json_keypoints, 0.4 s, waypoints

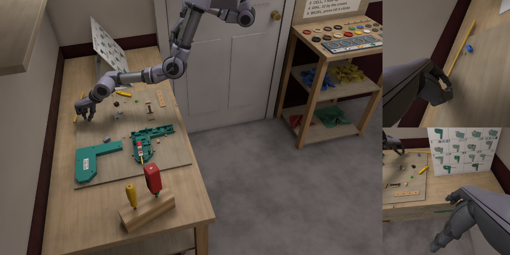R 222 -64 1049, -37 44 -82, 92 6 -39, 96, tips 15 -12 123, 26 105 124, 5 106 125, -16 106 122, -40 102 103. L 558 467 912, 14 26 -96, -99 13 -10, 3, tips 15 -33 124, 22 -59 126, 5 -44 63, -12 -42 56, -28 -40 51. Base. Camera -216 1402 1846, 20 -71 -68, -97 -24 -4
{"right": {"points": [266.6, -116.3, 1147.6, 168.7, -67.4, 1071.6, 275.5, -60.7, 1026.8], "thumb": [15.0, -12.0, 123.1], "index": [25.9, 105.4, 124.4], "middle": [5.0, 106.3, 125.3], "ring": [-16.1, 106.2, 121.7], "little": [-39.7, 102.0, 103.2]}, "left": {"points": [541.3, 435.3, 1026.5, 546.0, 468.4, 910.7, 569.1, 465.3, 913.1], "thumb": [14.6, -33.2, 124.5], "index": [21.5, -59.3, 125.8], "middle": [5.0, -44.0, 63.4], "ring": [-11.7, -42.2, 55.9], "little": [-27.6, -39.7, 51.1]}, "base": [0.0, 0.0, 0.000]}

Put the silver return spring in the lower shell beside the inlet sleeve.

{"right": {"points": [266.5, -116.4, 1147.6, 168.6, -67.6, 1071.5, 275.4, -60.9, 1026.8]}, "left": {"points": [513.4, 441.1, 1060.7, 516.6, 474.4, 945.1, 536.5, 473.6, 947.1], "thumb": [17.3, -45.4, 121.2], "index": [20.5, -47.5, 121.6], "middle": [5.0, -44.2, 63.2], "ring": [-11.6, -42.3, 55.5], "little": [-27.4, -39.9, 50.9]}, "base": [0.0, -0.2, 0.000]}
